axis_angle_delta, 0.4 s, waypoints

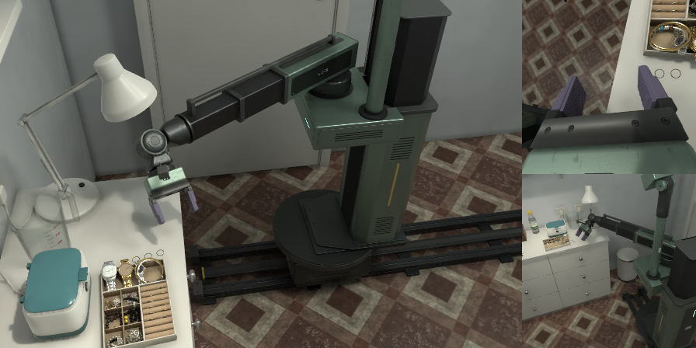R 575 504 85, -26 72 -65, 94 34 0, 76. Base. Camera 537 1439 1016, -14 -74 -66, -99 17 1

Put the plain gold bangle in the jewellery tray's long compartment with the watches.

done
